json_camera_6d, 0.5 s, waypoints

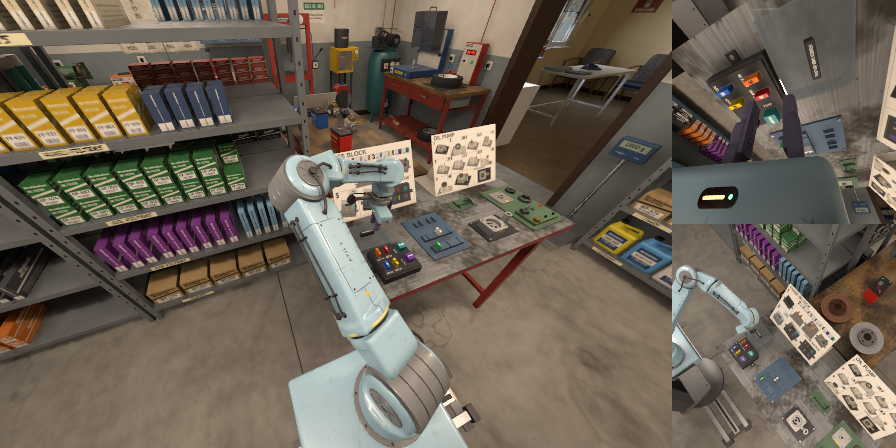R 135 -11 798, -8 74 67, -19 -67 72, 28. Base. Camera 1582, 0 -72 -69
{"arm": {"position": [0.135, -0.011, 0.798], "rotation": [-0.978, 0.069, -0.197, -0.191, -0.671, 0.717], "gripper": 0.028}, "base": [0.000, 0.000, 0.000]}

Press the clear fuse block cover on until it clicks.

{"arm": {"position": [0.107, -0.012, 0.849], "rotation": [-0.812, 0.566, 0.140, -0.332, -0.646, 0.688], "gripper": 0.028}, "base": [0.000, 0.000, 0.000]}
